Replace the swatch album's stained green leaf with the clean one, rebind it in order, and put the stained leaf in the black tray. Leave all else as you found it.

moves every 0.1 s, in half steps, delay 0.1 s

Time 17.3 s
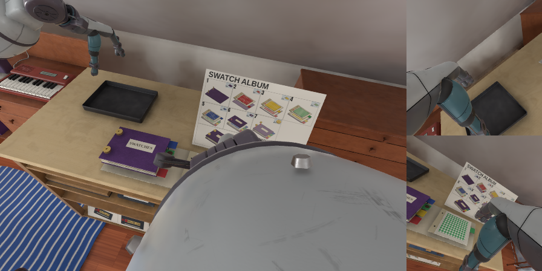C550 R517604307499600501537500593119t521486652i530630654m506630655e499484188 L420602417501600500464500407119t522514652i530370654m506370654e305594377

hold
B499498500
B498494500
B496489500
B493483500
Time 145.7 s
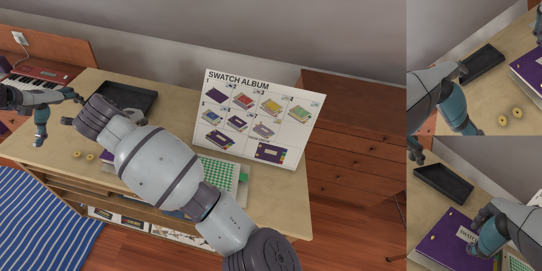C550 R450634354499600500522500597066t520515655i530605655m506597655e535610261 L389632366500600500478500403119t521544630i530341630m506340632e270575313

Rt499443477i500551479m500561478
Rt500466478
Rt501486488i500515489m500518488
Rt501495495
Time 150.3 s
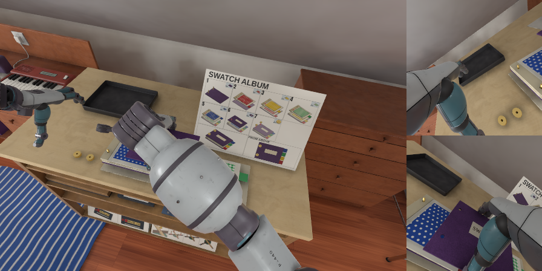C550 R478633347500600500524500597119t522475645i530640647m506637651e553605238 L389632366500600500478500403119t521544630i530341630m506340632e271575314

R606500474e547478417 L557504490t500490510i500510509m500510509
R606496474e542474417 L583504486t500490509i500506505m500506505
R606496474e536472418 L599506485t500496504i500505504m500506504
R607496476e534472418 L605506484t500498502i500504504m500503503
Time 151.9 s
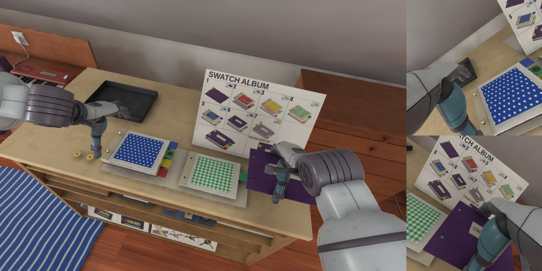C550 R572631324499600500523500597119t522475645i530640647m506636651e570584183 L432635358500600500478500403119t521532641i530353642m506352643e310584338

R534498490 L500500500
hold
hold
R500500500
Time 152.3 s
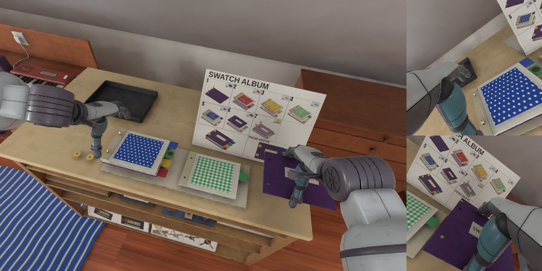C550 R576631323499600500523500597119t522475645i530640647m506636651e570583182 L432635358500600500478500403119t521532641i530353642m506352643e311584338

hold
L508502497
L525508494502500499500
Ri499489504m500494501 L546514488
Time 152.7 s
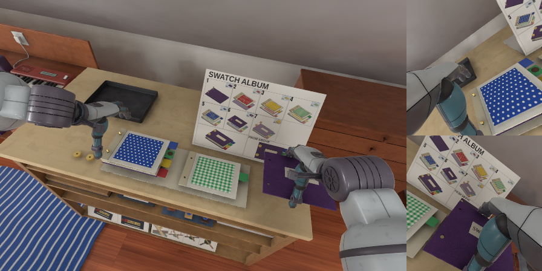C550 R576631322500600500523500597119t522475645i530640647m506636651e570583182 L435636358500600500478500403119t521532641i530353642m506352643e313585339

L568520484503502501500e569514520
L577526480e577516521
L579530479502502499500e578522515
L559536485e559524508
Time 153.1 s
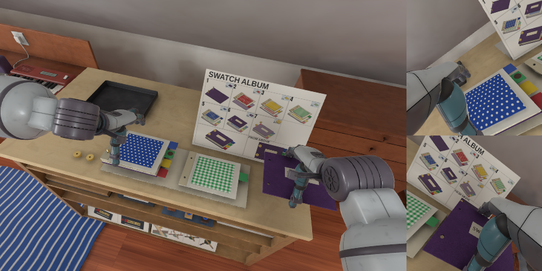C550 R576631323499600500523500597119t522475645i530640647m506636651e570583182 L451641354500600501477501403119t521532641i530353642m506352643e329589343

L528538492502500499500
L505536497
L498528501
L498518501
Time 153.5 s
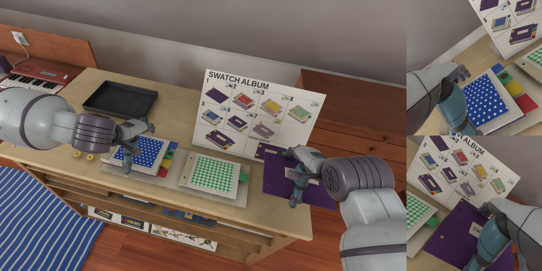C550 R576631323500600500523500597119t522475645i529640647m506636651e570583182 L454649353500600502477502403119t521532641i530353642m506352643e333594342

L500508500
hold
hold
Lt500496503i500503503m500504503
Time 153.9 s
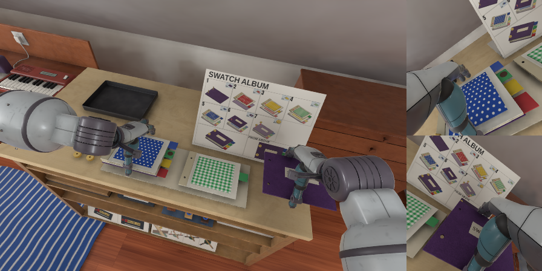C550 R576631322499600500523500597119t522475645i529640647m506636651e570583182 L454650353501600502477502403119t521531641i530353642m506352643e333594342

Lt500495503i500505504m500505504
Li500506504m500506504
Li500507504m500506503
Li500506504m500506504
Lt500499501i501500500m500505503
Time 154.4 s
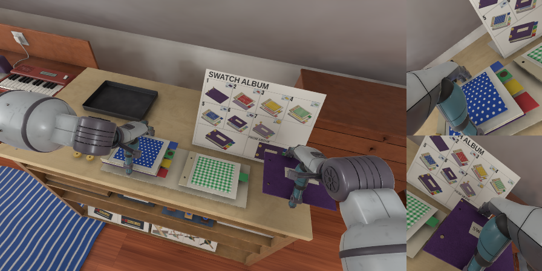C550 R576631323499600500523500597119t522475645i529640647m506636651e570583182 L454650353501600502477502403119t521526644i530359647m506359648e333594342

Lt500497502i500499499m500499500
Rt498505501i500488504m501495501 Lt500496502m500498498
Lt500496502
Lt500496503
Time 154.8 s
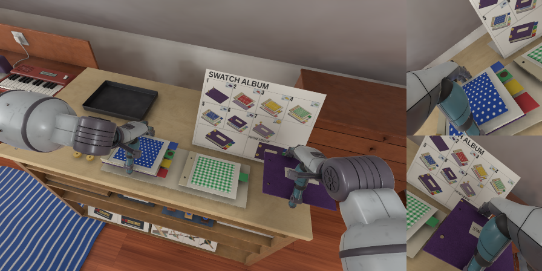C550 R576631322499600500523500597119t522475645i530640647m506636651e570583182 L454650353501600502476502403119t521523646i530359646m506359648e333594342

Lt500501500m500501500
Lt500497501i500504502m500503501
Lt500491502i500507503m500504502
Lt500488503i500509503m500505501
hold
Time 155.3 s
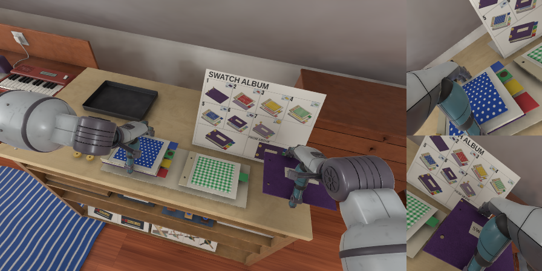C550 R576631323499600500523500597119t522475645i530640647m506636651e570583182 L454650353501600502477502403119t521521647i530361647m506360648e333594342

Lt500489503m500505501
hold
Li500507503
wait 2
L500486500
L500470500
L500458500e501474506
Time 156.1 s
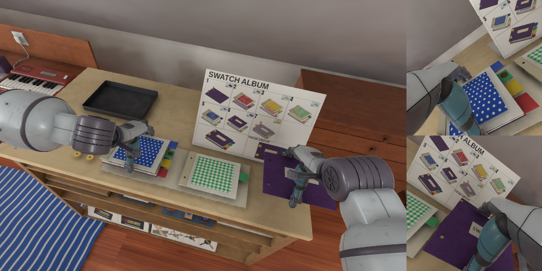C550 R576631323499600500523500597119t522475645i530640647m506636651e570583182 L454647353501600502477502403119t521520647i530361647m506360649e333593342

L506456499
L532468492
Rt500504501m499495501 L564484486
L585494482e592500511
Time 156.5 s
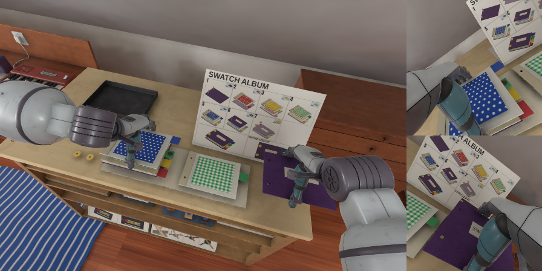C550 R576631322500600500523500597119t522475645i530640647m506636651e570583182 L461640351501600501477502403119t521520647i530361647m506360649e341591344

L593500480498500501500e599498507
L595504478e600504501
L592504478e597506496
L586504479e590506493
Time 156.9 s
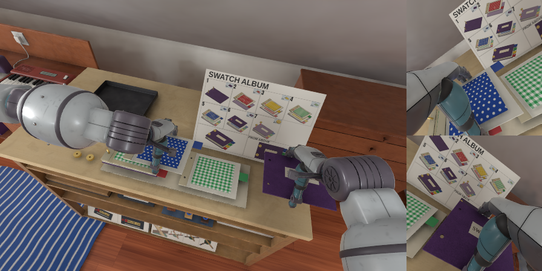C550 R576631322499600500523500597119t523475645i530640647m506636651e570583182 L482641346500600500477500403119t521520647i530361647m506360649e362591345

L578502482500500500500e579502491
L560502486e560502491
L541500491e538502493
Rt498505501m501495501 L518500496e517502497
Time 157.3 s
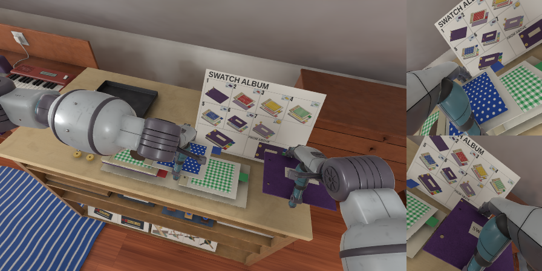C550 R576631322499600500523500597119t523475645i530640647m506636651e570583182 L495641343499600500477500403119t521520647i530361647m506360649e376591343

L503500498
hold
hold
L518504496
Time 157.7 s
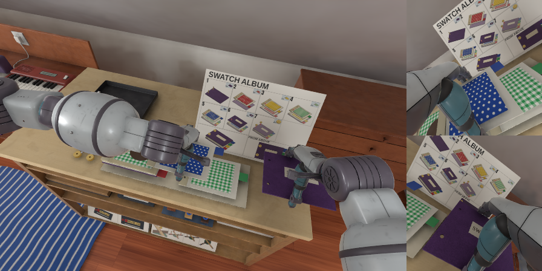C550 R576631323499600500523500597119t523476645i530640647m506636651e570583182 L496641343500600500477500403119t521520647i530361647m506360649e377592342

L540508492
L563512484503500501500e563502484
L580516481504498500500e582500477
L592520478504498500500e591504469
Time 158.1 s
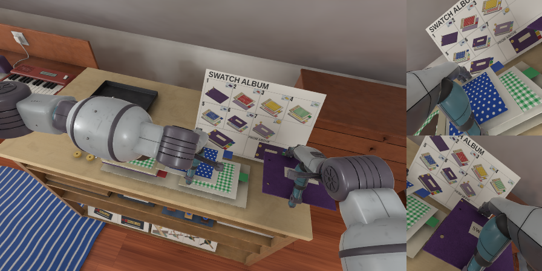C550 R576631323500600500523500597119t523476645i530640647m506636651e570583182 L508644340500600501477501403119t521520647i530361647m506360649e390592339

L592522478e591506464
L584530480504500500500e581510464
L568536484e568514465
L539538490e535520476
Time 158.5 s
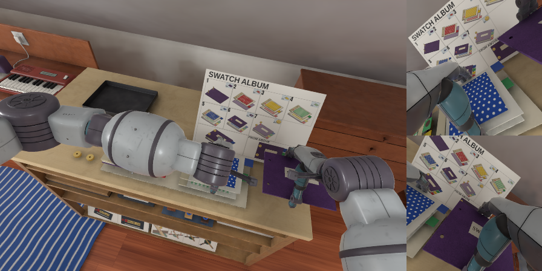C550 R576631322499600500523500597119t523476645i530640647m506636651e570583182 L527651336499600503478502403119t521520647i530361647m506360649e408594331

L512534497e510518489
L498528501e498514497
L497520502t500492503i499505502m500503501e494512499
L500512500t500497501i500502501m500501500e499506498
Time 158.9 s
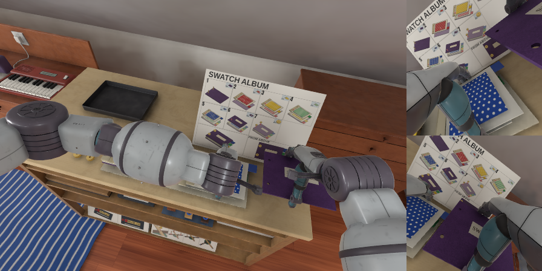C550 R576631323500600500523500597119t523476645i530640647m506636651e570583182 L528657335499600503478503403119t521521647i530361647m506360649e409598329

Lt500500499i500499500m500499500
Lt500500499i500499499m500499499
L498500501500498500500t500501499m500499499
Li500499499m500499499
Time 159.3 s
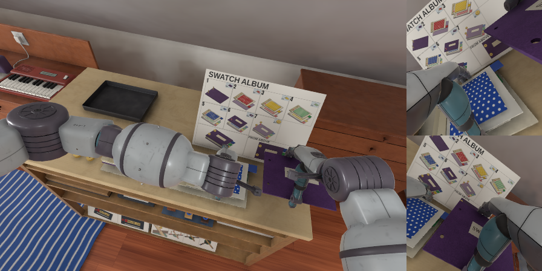C550 R576631322499600500523500597119t523476645i530640647m506636651e570583182 L528658335499600503478503402119t521522646i530359646m506359648e409598329

L500500500500500500500t499503499i500497498m500497498
Lt500508496i500493495m500494495
Lt498509496i500495496m500495496
Lt497506497
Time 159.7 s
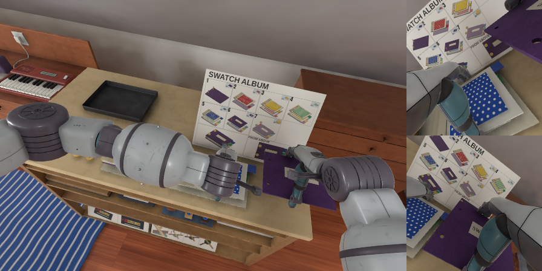C550 R576631322499600500523500597119t523476645i530640647m506636651e570583182 L528658335499600503478503402119t521529643i530353642m506354644e409598329

Lt500502498
hold
hold
Rt497504501
Lt501501500
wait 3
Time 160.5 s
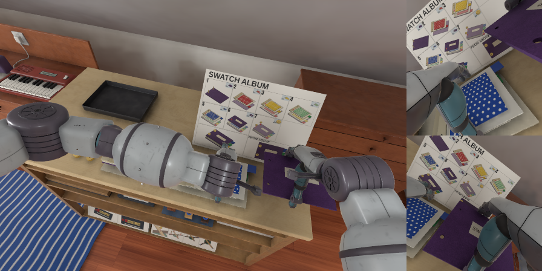C550 R576631323499600500523500597119t522475645i530640647m506636651e570583182 L528658335499600503478503402119t521532641i530353642m506353643e409598329

hold
L499498498
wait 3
L500480500
L498456501
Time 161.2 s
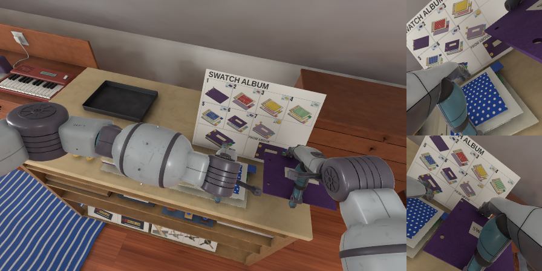C550 R576631323499600500523500597119t522475645i530640647m506636651e570583182 L528656335499600503478503402119t521532641i530353642m506353643e409597329

L489430502e493464516
L476420503e479460523
L446434512e451470531
L416462520e422486537
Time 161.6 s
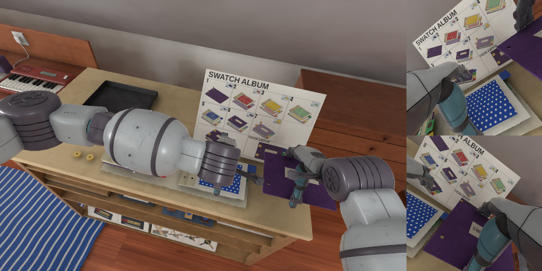C550 R576631322499600500523500597119t522475645i530640647m506636651e570583182 L522641336500600504478504402119t521532641i530353642m506353643e403590334

L398486526498500501500e404498539
Rt499505501m499495501 L395496525496502500500e399502535
L395498525e398502529
L397498524e397500524
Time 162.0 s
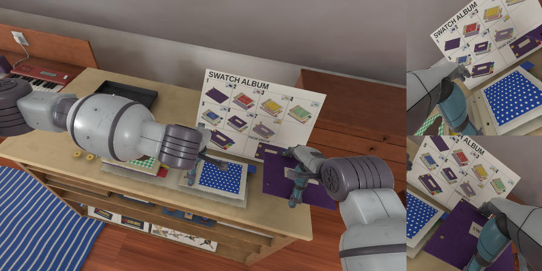C550 R576631323499600500523500597119t522476645i530640647m506636651e570583182 L500638342501600503477503403119t521532641i530353642m506353643e381590342

L396498522e396500518
L394498523497500502500e395498513
L394498526e392496508
L395500525e392496504
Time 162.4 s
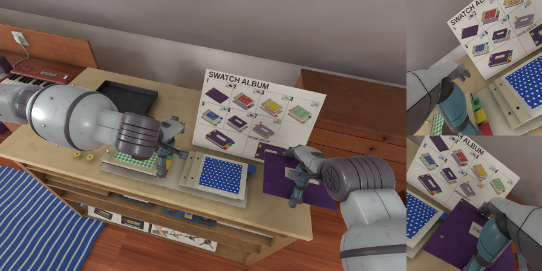C550 R576631322499600500523500597119t522476645i530640647m505636651e570583182 L477638347500600502477502403119t521532641i530353642m506353643e358590345

L395498525e388494499
L396498522497500502500e390492493
L401498522e394490488
L409498521498502501500e401490484
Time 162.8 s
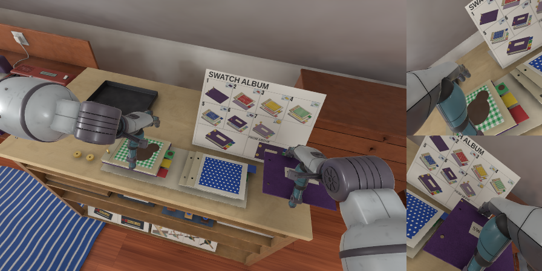C550 R576631323499600500523500597119t522476645i530640647m505636651e570583182 L455637353500600501477501403119t521532641i530353642m506353643e334588344

L429500518e422492485
L453500511498500501500e449494490
L477500505
hold
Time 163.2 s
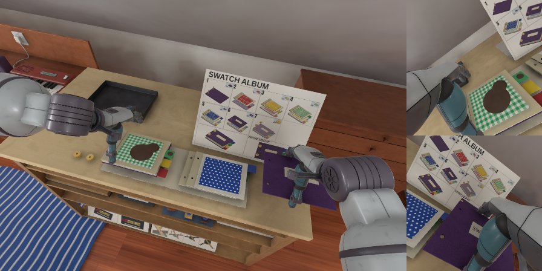C550 R576631322499600500523500597119t522476645i530640647m505636651e570583182 L443637355500600500476500403119t521532641i530353642m506353643e322587341

hold
hold
L514508496
L532518492502500499500
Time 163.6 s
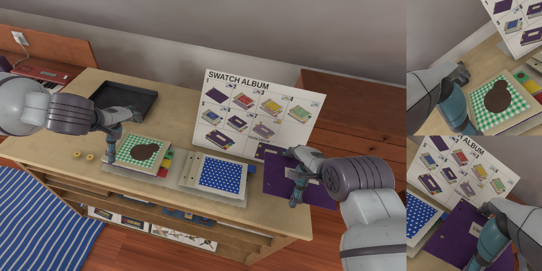C550 R576631323499600500523500597119t522476645i530640647m505636651e570583182 L444637355500600500476500403119t521532641i530353642m506353643e323587342

L547532489
L553542486504500500500e554522507
L536544489
L514540496
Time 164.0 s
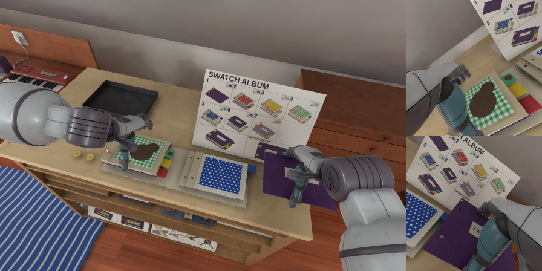C550 R576631323499600500523500597119t522476645i530640647m505636651e570583182 L454646353500600502476502403119t521532641i530353642m506353643e333592343

L500534500
L498524501
L500512500
L500504500
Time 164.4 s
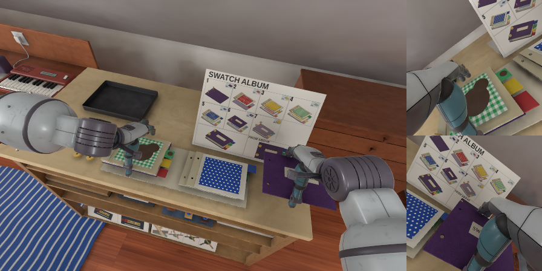C550 R576631323500600500523500597119t522476645i530640647m505636651e570583182 L454651353500600502476502403119t521532641i530353642m506353643e333596342

hold
Lt500498501i500501501m500501501
Lt500495503i500504504m500505504
Lt500495503
Lt500496502i500506504m500505504
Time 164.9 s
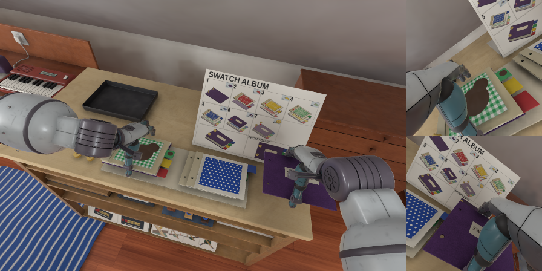C550 R576631323499600500523500597119t522476645i530640647m505636651e570583182 L454651353500600502476502403119t521529643i530355644m506355646e333596342

Rm501495501 Lt500498501i500507504m500505503
Li500507504m500505503
Lt500498501i500501500m500505503
Lt500497502i500499499m500499499
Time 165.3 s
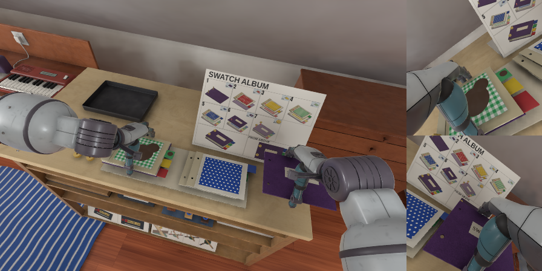C550 R576631323499600500523500597119t522476645i530640647m506636651e570583182 L454651353500600503476503403119t521526645i530361648m506361649e333595342

Lt500496503
Lm500499499
Lt500500499m500501500
Lt500496500i500504501m500503501
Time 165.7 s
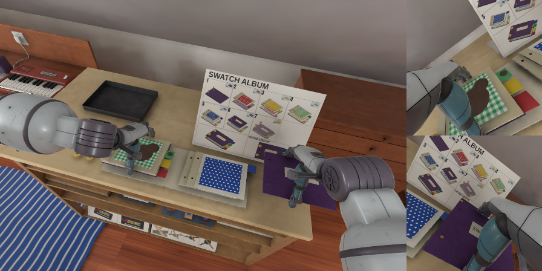C550 R576631322499600500523500597119t522476645i530640647m506636651e570583182 L454651353500600502476502403119t521523647i530359647m506359648e333596342

Lt500491503i500507503m500505502
Lt500488504i500508503m500506502
hold
Li500507503
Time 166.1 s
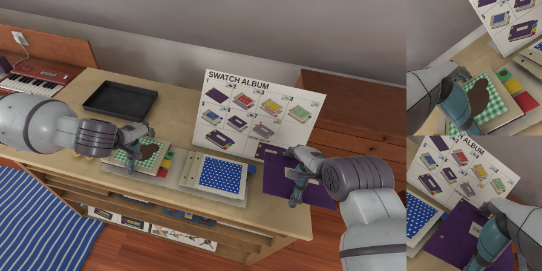C550 R576631322499600500523500597119t522476645i530640647m506636651e570583182 L454651353500600503476503403119t521521647i530361648m506361649e333595342

Lt500489503
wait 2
L500486500
L500468500
L500456500e500474507
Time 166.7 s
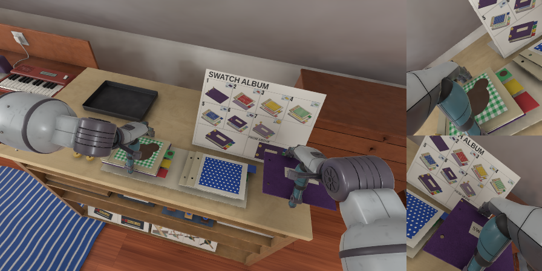C550 R576631323499600500523500597119t522476645i530640647m506636651e570583182 L454648353500600503476503403119t521520647i530361648m506361649e333594342

L497454502e497472507
L475458513e475474501
L449466525498500501500e446476493
L428480536497500499500e422480485
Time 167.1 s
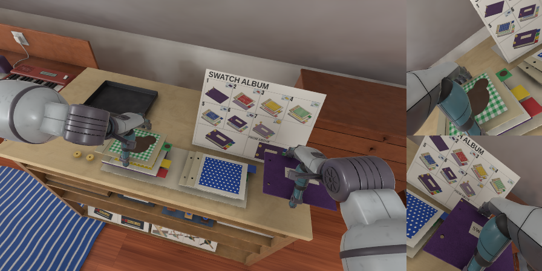C550 R576632322499600500523500597119t522476645i530640647m506636651e570583182 L449639355500600502476502403119t521520647i530361648m506361649e327589342

L413494545e410484476
L406504547498498501500e402484471
L408500548
L412500552497498499500
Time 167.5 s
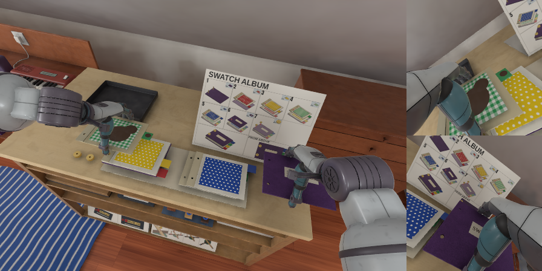C550 R576631323499600500523500597119t522476645i530640647m506636651e570583182 L429639366500600501477501403119t521520647i530361648m506361649e307585337

L418504561
L428502573e443482472
L440504582e462482481
L458502592e483490492
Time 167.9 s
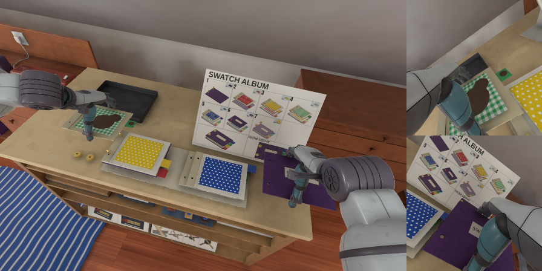C550 R576631322499600500523500597119t522476645i530640647m506636651e570583182 L413639381500600500477500403119t521520647i530361648m506361649e294582330

L475504600500498500500e504498502
L494504603e523498514
L505504603e536502520
L514504602e545504524
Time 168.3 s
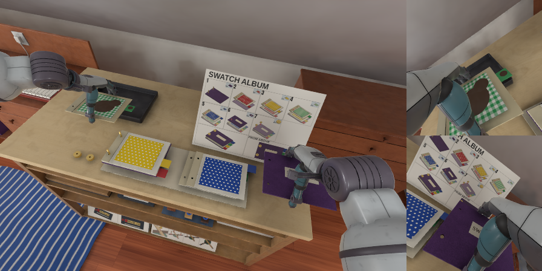C550 R576631322500600500523500597119t522476645i530640647m506636651e570583182 L411640404500600499478499402119t521520647i530361648m506361649e298582333

L519502602e555502527
L520502596e556502526
L518502590e555502524
L515502569
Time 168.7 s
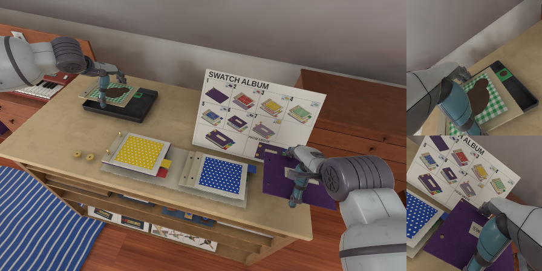C550 R576631323500600500523500597119t522476645i530640647m506636651e570583182 L414641425500600499478499402119t521520647i530361648m506361649e310582338

L511502545
L507500522
hold
hold
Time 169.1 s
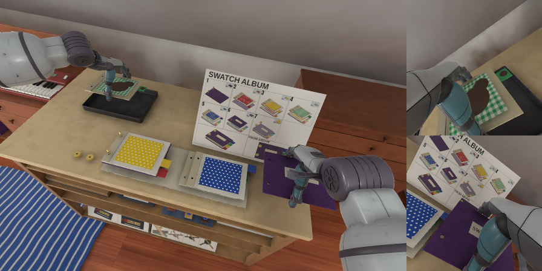C550 R576631323499600500523500597119t522476645i530640647m506636651e570583182 L416642431500600499478499402119t521520647i530361648m506361649e314583340

hold
L498514501500502496500
L497528502498502489500
L492540503497500488500
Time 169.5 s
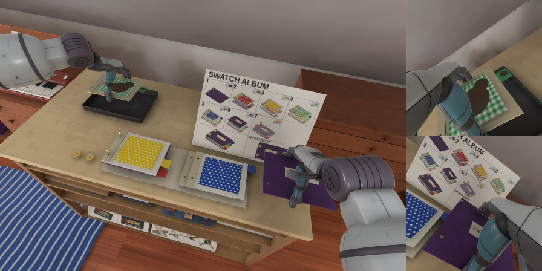C550 R576631322499600500523500597119t522476645i530640647m506636651e570583182 L416646431505600499477500403119t521520647i530361648m506361649e313585339

L492544503499500487500
L494546501499500491500
L498542501e500512496
L501534502
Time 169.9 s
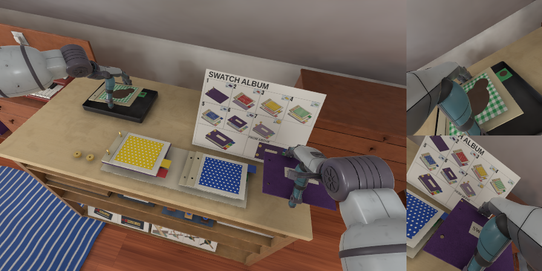C550 R576631323500600500523500597119t522476645i530640647m506636651e570583182 L415654432510599498477500403119t521520647i530361648m506361649e312589337

L500528500
L499518498
hold
L500498500
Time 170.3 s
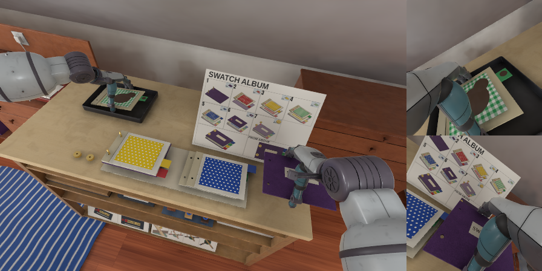C550 R576631323499600500523500597119t522476645i530640647m506636651e570583182 L415658432510599498477500403119t521520647i530361648m506361649e312591337

hold
L500500500
L500504500
L500508500
L500510500
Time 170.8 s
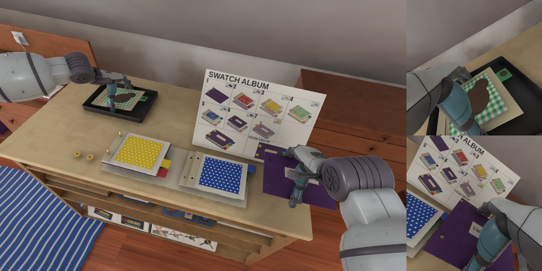C550 R576631323499600500523500597119t522476645i530640647m506636651e570583182 L415659432510599498477500403119t521520647i530361648m506361649e312591337

L500512500
L500498500
hold
hold
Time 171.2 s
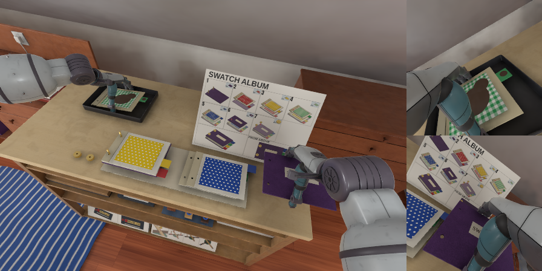C550 R576631323499600500523500597119t522476645i530640647m506636651e570583182 L415659432510599498477501403119t521520647i530361648m506361649e312591337

hold
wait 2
Lt499494502i500505502m501503501
Lt500499500i500501500m500501500
L500500500499500498500t500501500i500499500m500499500
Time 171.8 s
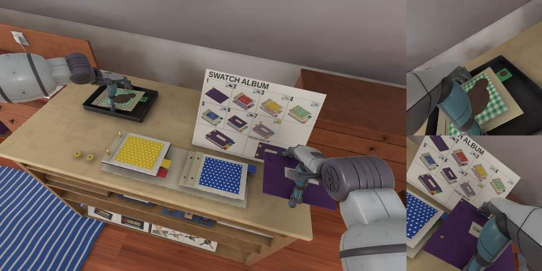C550 R576631323499600500523500597119t522476645i530640647m506636651e570583182 L415659432510599498477500403119t521521647i530360648m506360649e312591337

Lt500501499i500499499m500499499
Lt500501499i500499499m500499499
Lt498501499i500499499m500499499
Lt500502499i500498498m500498498
